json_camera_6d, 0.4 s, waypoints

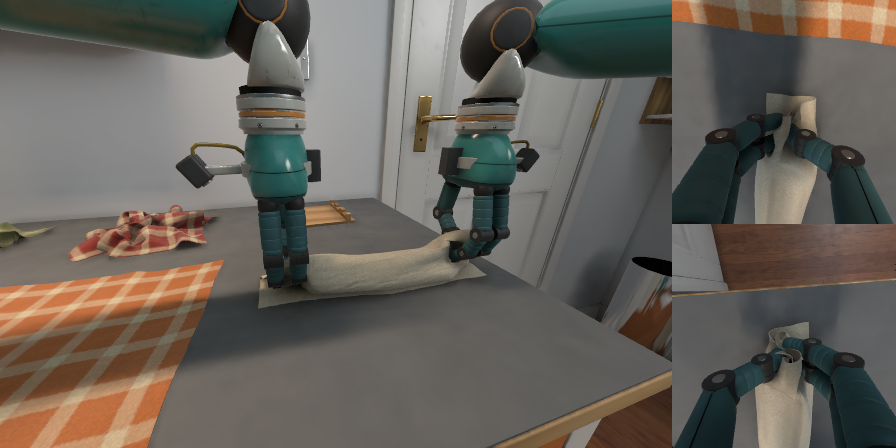R 168 33 328, 0 94 35, 26 34 -90, 0, tips 0 -5 142, 12 7 144, -12 9 145. L -57 54 274, 0 94 35, -26 -34 90, 0, tips 0 6 143, 12 -7 145, -12 -7 145. Base. Head -12 20. Camera 352, 0 -94 -34
{"right": {"position": [0.168, 0.033, 0.328], "rotation": [0.966, -0.091, 0.243, 0.260, 0.342, -0.903], "gripper": 0.000, "thumb": [0.000, -0.005, 0.142], "index": [0.012, 0.007, 0.144], "middle": [-0.012, 0.009, 0.145]}, "left": {"position": [-0.057, 0.054, 0.274], "rotation": [-0.964, 0.093, -0.248, -0.265, -0.340, 0.902], "gripper": 0.000, "thumb": [0.000, 0.006, 0.143], "index": [0.012, -0.007, 0.145], "middle": [-0.012, -0.007, 0.145]}, "base": [0.000, 0.000, 0.000], "head": [-0.211, 0.351]}

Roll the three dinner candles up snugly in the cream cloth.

{"right": {"position": [0.167, 0.036, 0.329], "rotation": [0.966, -0.090, 0.244, 0.260, 0.342, -0.903], "gripper": 0.000, "thumb": [0.000, 0.011, 0.133], "index": [0.012, -0.006, 0.138], "middle": [-0.012, -0.007, 0.138]}, "left": {"position": [-0.057, 0.055, 0.275], "rotation": [-0.964, 0.093, -0.247, -0.264, -0.341, 0.902], "gripper": 0.000, "thumb": [0.000, -0.012, 0.133], "index": [0.012, 0.010, 0.137], "middle": [-0.012, 0.008, 0.137]}, "base": [0.000, 0.000, 0.000], "head": [-0.209, 0.351]}
